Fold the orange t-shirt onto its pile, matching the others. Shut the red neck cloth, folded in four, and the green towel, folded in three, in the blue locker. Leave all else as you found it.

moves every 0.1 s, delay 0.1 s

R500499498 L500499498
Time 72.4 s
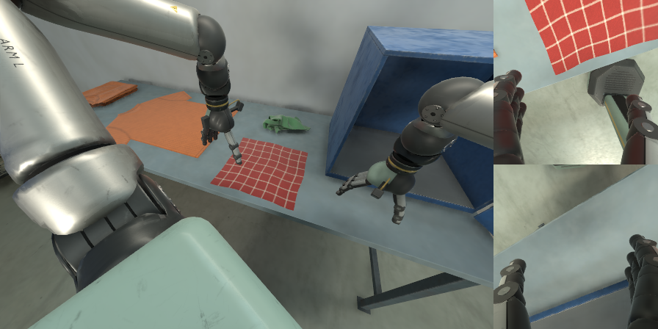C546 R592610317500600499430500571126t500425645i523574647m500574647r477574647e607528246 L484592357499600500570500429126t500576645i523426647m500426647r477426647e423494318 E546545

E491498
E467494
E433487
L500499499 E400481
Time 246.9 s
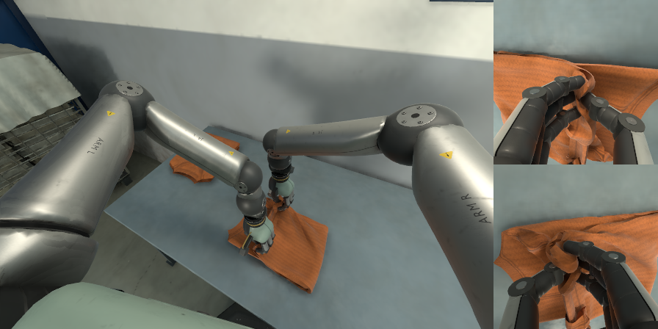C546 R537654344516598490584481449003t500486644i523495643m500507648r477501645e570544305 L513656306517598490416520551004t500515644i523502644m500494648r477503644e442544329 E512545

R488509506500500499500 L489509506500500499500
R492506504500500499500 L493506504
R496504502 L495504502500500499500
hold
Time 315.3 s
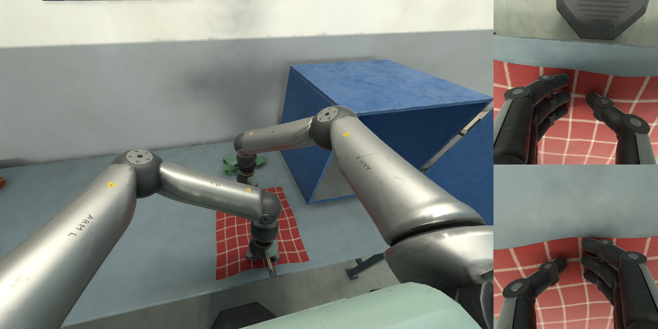C546 R505670368503600501598497518014t500481644i523515647m500513647r477515647e553556330 L517670299503600500402503482016t500521645i523485647m500487647r477485647e450566305 E488545

Rt500504501i500495500m500494500r500495500 Lt500495500i500505500m500506500r500505500
R501502499t500505500i500495500m500494500r500495500 Lt500496500i500505500m500506500r500505500
Rt500505500i500495500m500494500r500495500 Lt500496501i500505500m500506500r500505500
Rt500505500i500495500m500494499r500494500 Lt500496501i500505500m500506500r500506500
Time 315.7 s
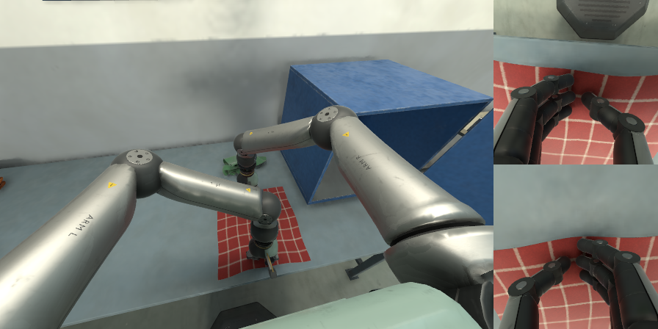C546 R505670368503600501598497518001t500487645i523509647m500505647r477509647e553556330 L517670299503600500402503482003t500515645i523491647m500494647r477491647e450566305 E488545

R501501498t500505500i500495500m500495499r500494500 Lt500496501i500505500m500506500r500506500
Rt500505500i500495500r500494500 Lt500495500i500505500m500504499r500506500
Rt500505500i500494500r500495500 Lt500495500i500506500r500506500
R501502499t500505500 Lt500494500
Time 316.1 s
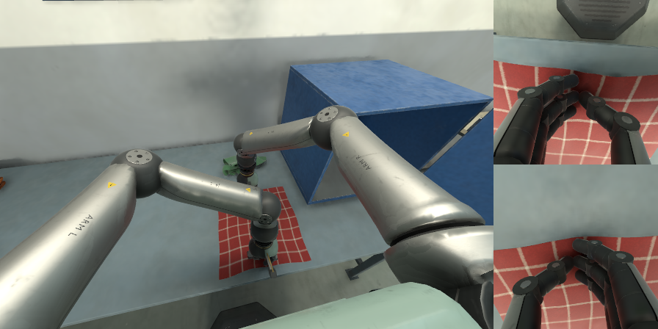C546 R505670368503600501598497518000t500490645i523504647m500503647r477503647e553555330 L517670299503600500402503482000t500511645i523496647m500498648r477497647e450566305 E488545

Rt500506499 Lt500494500
R501502499t500506500 Lt500494500
Rt500506500 Lt500493500
R501502499t500506497i500497498m500494497r500497498 Lt500493497i500503498m500507497r500502498
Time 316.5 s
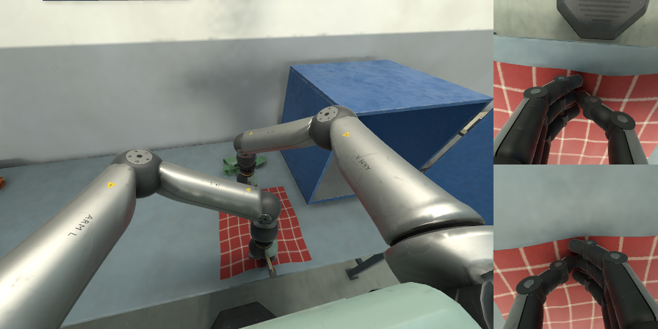C546 R505669368503600501598497518000t500492646i523500647m500505648r477501647e553555330 L517670300503600500402503482000t500508646i523499647m500495648r477500647e450566305 E488545

Rt500517491i500492496m500486494r500491496 Lt500483491i500509496m500514494r500508496
R502502499t500526483i500487493m500480491r500486493 Lt500474483i500513493m500520491r500513493
R501501499t500528481i500487493m500479490r500487493 Lt500471481i500513493m500522489r500512493
Ri500492495r500492495 L499501499t500473482i500508495r500508495
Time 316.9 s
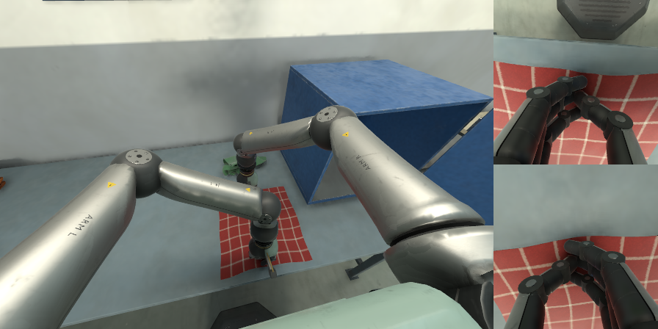C546 R505669368503600501598497518000t500496644i523491642m500507649r477491642e553555330 L517670299503600500402503482000t500504644i523509642m500493649r477509642e450566305 E488545

Rt500524484i500497498m500477489r500497498 Li500503498m500523489r500503498
Lt500477484
hold
hold
hold
R501501499
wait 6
R502497499 L502498500
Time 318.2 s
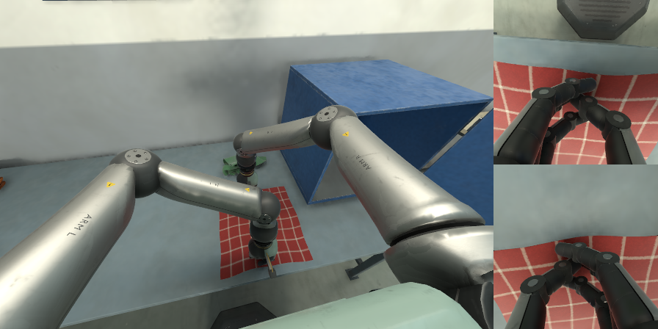C546 R505669368503600501598497518000t500499643i523486639m500509649r477486639e553555330 L517670299503600500402503482000t500501643i523514639m500491649r477514639e449565305 E488545

R504494499500500501500 L503494500501500501500
R504491500 L504491500
R504490499500500501500 L503490499500500501500
R502493498500500501500 L501493498
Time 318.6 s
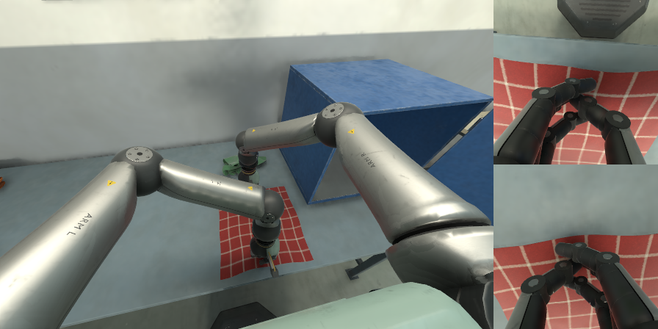C546 R507666368502600501598498518000t500500643i523486639m500510650r477486639e556553330 L518667299502600501402502482000t500500643i523514639m500490650r477514639e451564305 E488545

Rt500494502i500518508m500494497r500518508 Lt500506502i500482508m500506497r500482508
hold
Rr500515506 Lr500485506
Rt500498501r500507502 Lt500502501
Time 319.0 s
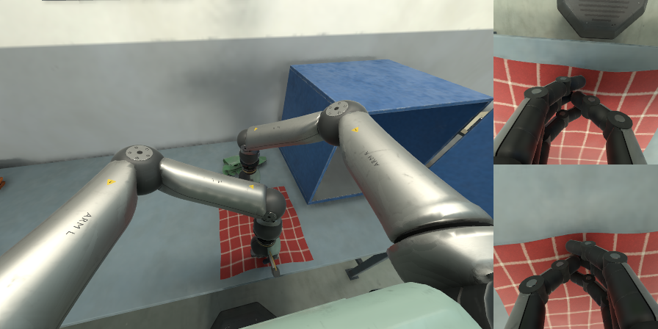C546 R507666367501600500598498518000t500495644i523502646m500509649r477501646e557553330 L519666299502600501402502482000t500505644i523498646m500491649r477499646e451563305 E488545

R500499499t500492502i500511502m500503499r500511502 L500499499t500508502i500489502m500497499r500489502
Rt500471503i500524503m500522501r500529503 Lt500529503i500476503m500479501r500476503
Rt500459501i500545500m500537500r500542501 Lt500541502i500455501m500464500r500455501
Rt500459499i500537500m500540499r500534500 Lt500541498i500463499m500462498r500463499
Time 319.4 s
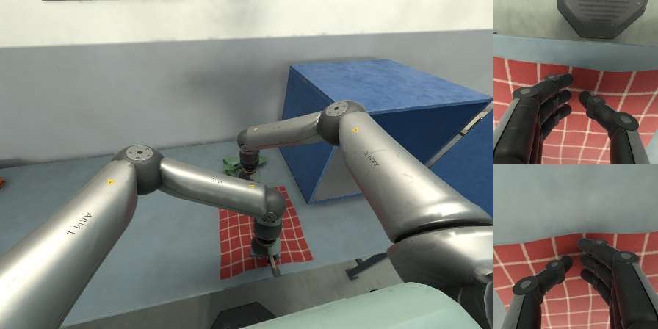C546 R507666368501600500598498518048t500468648i523533649m500533650r477533650e557553330 L519666299502600501402502482047t500532648i523467650m500468650r477467650e451563305 E488545

Rt500471497i500524498m500527497r500522498 Lt500529497i500476498m500474497r500476498
Ri500514497r500514497 Li500486497m500485497r500486497
Ri500508498r500509498
Ri500505499 Lr500495499
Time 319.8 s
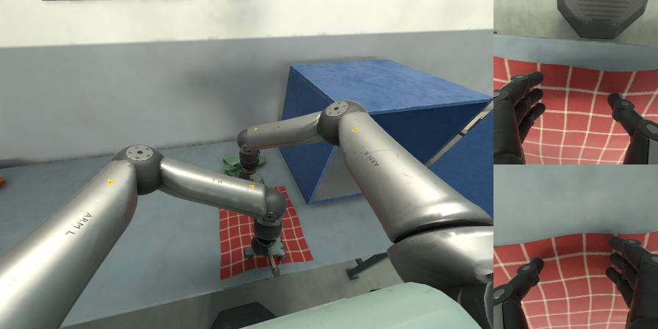C546 R507666368502600500598498518088t500446645i523552647m500553647r477551647e557553330 L519666299502600501402502482088t500553645i523448647m500448647r477448647e451563305 E488545

hold
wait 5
R500498499 L500499499
R501498499
R501498499 L501498499
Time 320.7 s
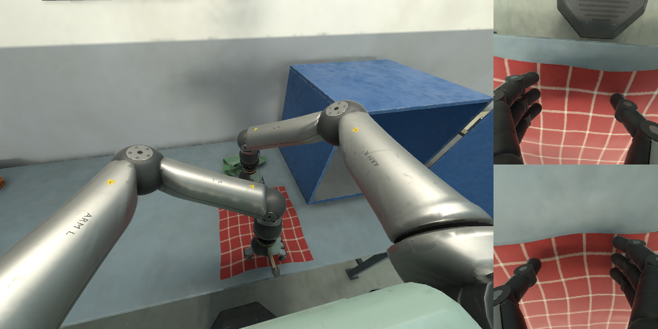C546 R507666368502600500598498518090t500446645i523553647m500553647r477553647e557552330 L519666299502600501402502482090t500554645i523447646m500447646r477447647e452563305 E488545

R501498499 L501498499
R501497499 L501498499
L501498500
R500497499 L501498500500500501500
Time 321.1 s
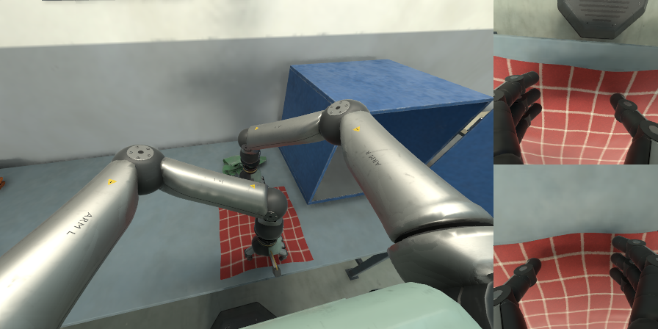C546 R508665368501600500598498518090t500446645i523553647m500553647r477553647e558552330 L520666300502600501402502482090t500554645i523447646m500447646r477447647e452563305 E488545

R501497500 L500498499
L500497499
R501498499 L501497499
R501498499 L501498499
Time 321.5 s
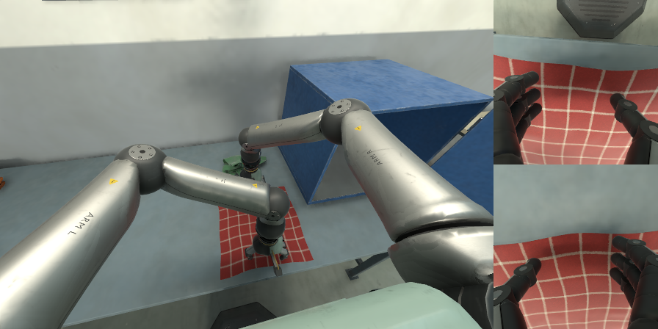C546 R508665368501600500598498518090t500446645i523553647m500553647r477553647e558551330 L520665300501600501402501482090t500554645i523447646m500447646r477447647e453562305 E488545

R501497499 L501498499
hold
R501498499 L501498499
R501498499
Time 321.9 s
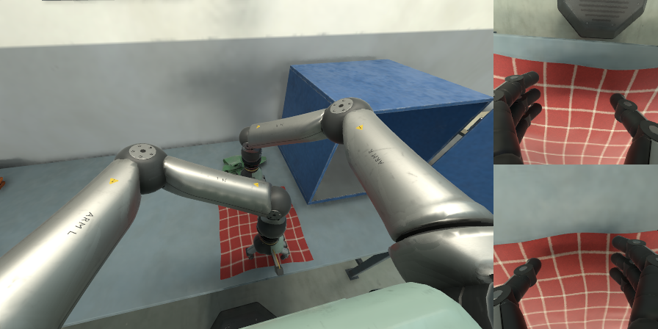C546 R509664368501600500598498518090t500446645i523553647m500553647r477553647e559551330 L521664300501600501402501482090t500554645i523447646m500447646r477447647e454562305 E488545

L500498499
R500498499
L500499499
hold
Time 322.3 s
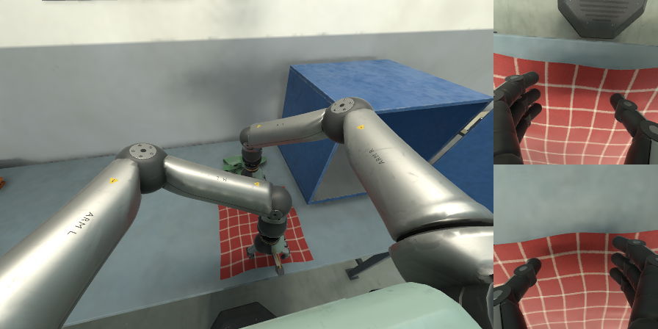C546 R509663368501600500598498518090t500446645i523553647m500553647r477553647e559551330 L521664300501600501402501482090t500554645i523447646m500447646r477447647e454562305 E488545

hold
R500500498 L499501499
R500502498 L500502499
R501504498 L501504499
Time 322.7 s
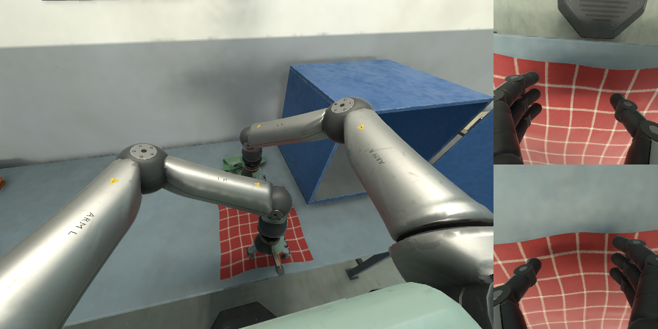C546 R510664368502600500598498518090t500446645i523553647m500553647r477553647e559551330 L521665300501600501402501482090t500554645i523447646m500447646r477447647e454562305 E488545

R501505498500500501500 L501505499499501500500
R502506498 L501507499
R502507498 L501507500
R501506498 L501506500
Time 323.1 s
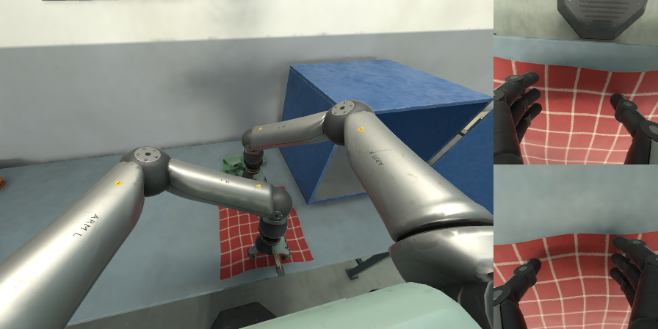C546 R510668368501600500598499518090t500446645i523553647m500553647r477553647e560553330 L522668300501600500401501483090t500554645i523447646m500447646r477447647e455564304 E488545

R500505498 L501505499500500501500
R500503498 L500504499
R501502498500500501500 L500502499
hold
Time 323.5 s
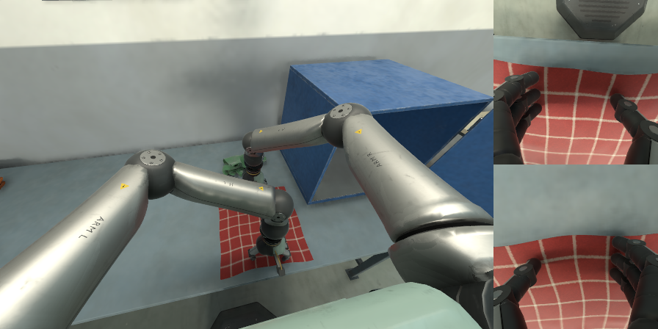C546 R511669368500600500598500518090t500446645i523553647m500553647r477553647e561554330 L522670300500600499401500483090t500554645i523447646m500447646r477447647e457566304 E488545

R499499499500500500500
hold
hold
hold
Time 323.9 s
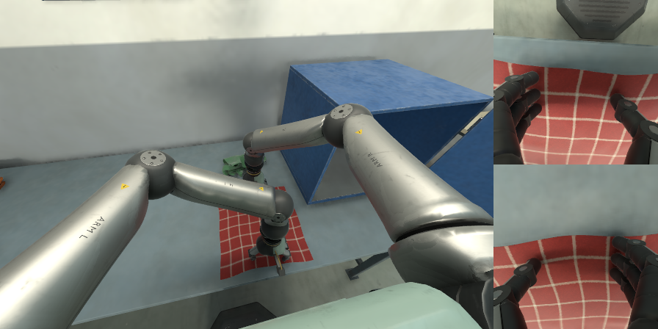C546 R511669368500600500598500518090t500446645i523553647m500553647r477553647e560554330 L522670300500600499401500483090t500554645i523447646m500447646r477447647e457566304 E488545

hold
L499500499
R500501499 L499501499
L499502499
R499501498 L500502499
L500502499
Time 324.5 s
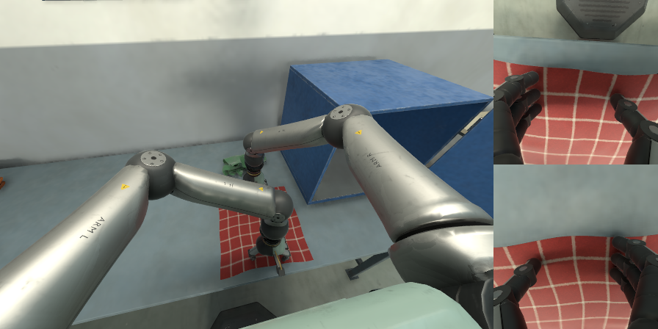C546 R511670368500600500598500518090t500446645i523553647m500553647r477553647e560555330 L522671300500600499401500483090t500554645i523447646m500447646r477447646e457566304 E488545

R499501499 L499502498
R500501499 L499503498
R500501499 L499502499
R500502499
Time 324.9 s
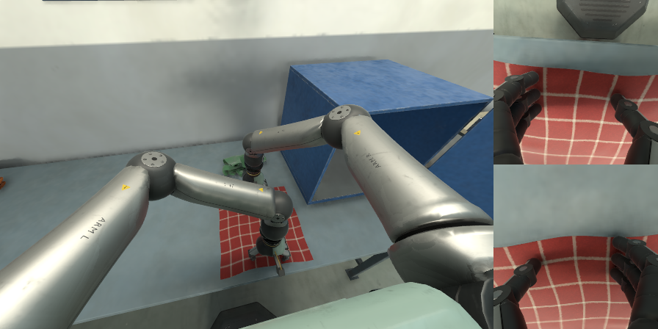C546 R511670368500600500598500518090t500446645i523553646m500553647r477553646e560555330 L522671301500600500401500483090t500555645i523447646m500447646r477447646e457566304 E488545

hold
Li500501501
Rm500499500
hold
Lr500500501
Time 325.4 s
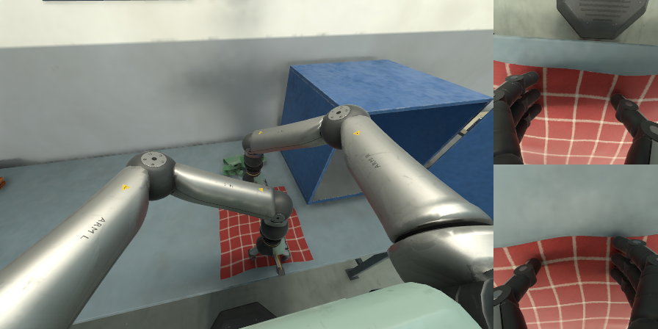C546 R511670368501600500598499518090t500445645i523553646m500553646r477553646e559555330 L522671301500600500401500483090t500555645i523447647m500447646r477447647e457566304 E488545

Li500501500
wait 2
Rt500503500i500496500m500496500r500496500 Lt500496500i500503500m500504500r500503500
Rt500505500i500495500m500494500r500495500 L500503499500500500500t500495500i500505500m500506500r500504500
R500502499500500500500i500494500r500494500 L500502499
Ri500495500m500495500r500494500 Lt500495500i500505500m500504500r500505500
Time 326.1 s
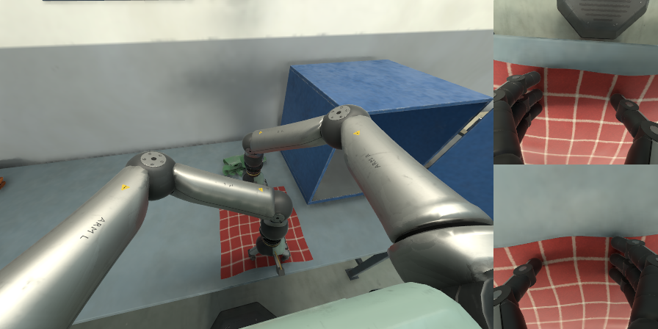C546 R511670368501600500598499518083t500448645i523549646m500549646r477549646e559555330 L522671301500600500401500483083t500553645i523450647m500452646r477449647e457566304 E488545

L499502499500500499500r500505500
Rt500503500 Lt500496500
Rt500504500 Lt500496500
Rt500505501i500496501m500496501r500496501 Lt500489500i500506500m500507500r500506500
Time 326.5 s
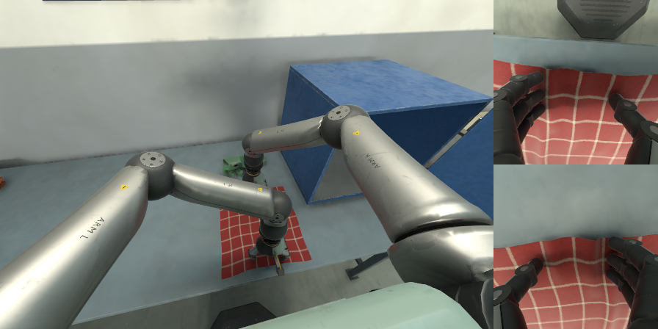C546 R511670368501600500598499518081t500449645i523548646m500548646r477547646e559555330 L522671301501600500401501483081t500552644i523452647m500453646r477452646e456567304 E488545

Rt500516500i500490500m500490500r500490500 Lt500478499i500512500m500513500r500512500
Rt500525498i500485500m500485500r500485500 Lt500473497i500515499m500515499r500514499
Rt500519498i500488499m500488499r500488499 Lt500481498i500511499
Rt500520497i500486499m500486499r500486499 Lt500487498i500510499m500510499r500510499
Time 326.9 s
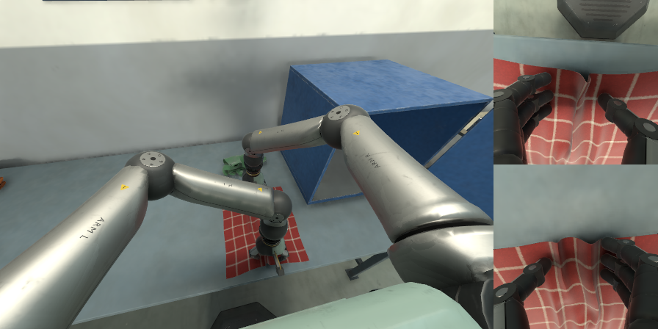C546 R511670368501600500598499518051t500467644i523536646m500536646r477535646e559555330 L522671301501600500401501483046t500530643i523465646m500467646r477464646e456567304 E488545

Ri500487499m500487499r500487499 Lt500495500i500508500m500508500r500508500
R499501498t500506499i500491500m500490500r500490500 L499502498t500499501
Rt500501500i500494500m500494500r500493500 Lt500502502r500504501
R499501498500500500500t500499502i500496501m500496501 Li500503501m500502501
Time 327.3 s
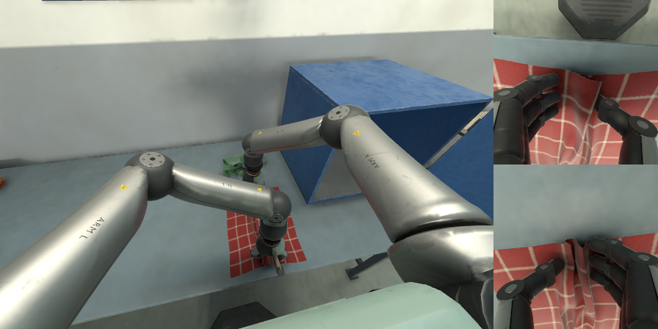C546 R511670368501600500598499517029t500477642i523524645m500523645r477523645e559555330 L522671301501600500401501483034t500526643i523472646m500475646r477472646e456567304 E488545

R499502498t500498502i500498501m500498501r500498501 Lr500502501
Rt500497502
Rt500498501i500499501m500499501r500499501 Lm500501500
Rt500498501 Lm500501500r500501500
Rt500498501i500499500 Lt500503501
Ri500499500m500499500r500499500
Rt500502500i500497500m500497500r500497500 Lt500499500i500503500m500503500r500503500
Rt500512497i500492498m500492498r500492498 Lt500489498i500508499m500507499r500508499
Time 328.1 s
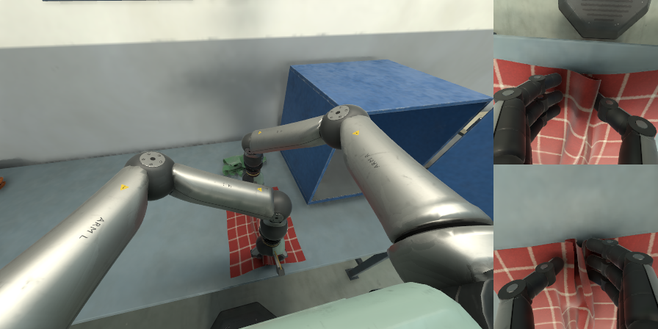C546 R511670368501600500598499517028t500476644i523521646m500521646r477521646e559555330 L523671301501600500401501483033t500527644i523474646m500476646r477473646e456567304 E488545

R500502498t500521492i500487496m500487496r500487496 Lt500479493i500513497m500513497r500513497
Rt500525488i500485495m500485495r500485495 Lt500474490i500515496m500515496r500515496
Rt500520490i500488496m500488496r500487496 L498501499t500479491i500514496m500514496r500514496
R499500499t500513495i500491498m500490498r500490498 L499500498t500485494i500511497m500511497r500511497
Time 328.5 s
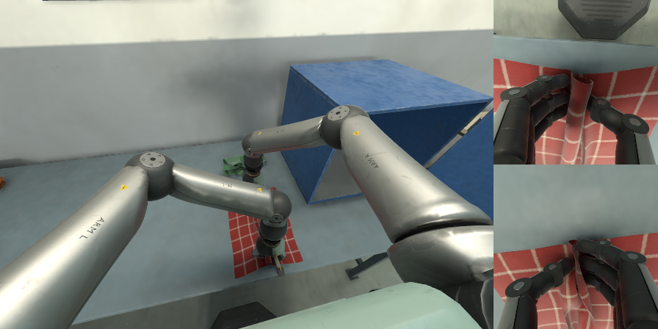C546 R511671367501600500598499518000t500493638i523507642m500511643r477507642e559555330 L522671300501600500401501483000t500506637i523489643m500489643r477489643e456567304 E488545

Rt500512495i500494499 L500501498i500508498m500511497r500508498
R500501499t500512495m500488497r500494499 Lt500490496i500506499m500512497r500506499
R500502499t500514493i500496499m500486496r500493498 Lt500489495m500513496r500506499
L500503499t500488495i500504500m500514496
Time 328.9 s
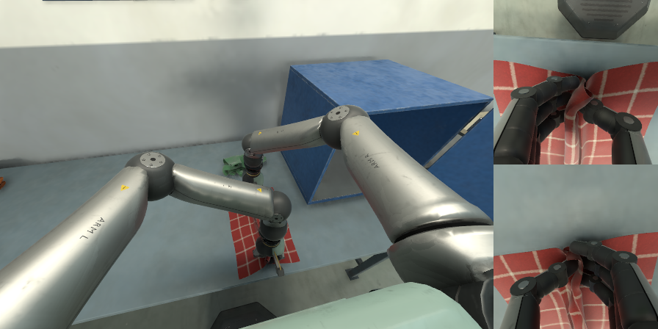C546 R511670368501600500598499518000t500494639i523501641m500512645r477504643e559555330 L522671301501600500401501483000t500505638i523497641m500488645r477495642e456567304 E488545

R500503499t500515492i500496499m500485495 Lt500487494r500506499
Ri500497500r500493497 L499502498i500504500m500515496
R500502499m500484495 Lt500486493i500504499m500516495r500506498
Ri500498500 Li500504499r500506498
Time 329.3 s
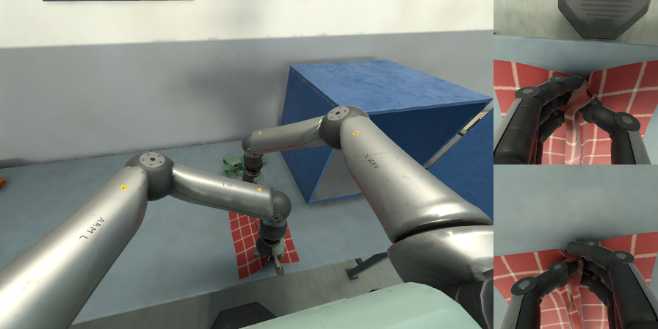C546 R511670368501600500598499518000t500494640i523498641m500512645r477503643e559555331 L522671301502600500401502483000t500505639i523499642m500488646r477496643e456567305 E488545

Rt500516492r500492497 Lt500485492m500517494r500506498
Rt500516491 Li500503499
Rm500483494 Li500503499
Rt500517491i500498500 Lm500518494
Rr500492496 Lt500484491r500506497
R501502499i500498499 L500502499i500503498
R501500499t500517490m500482494r500491496 L500500499m500518493
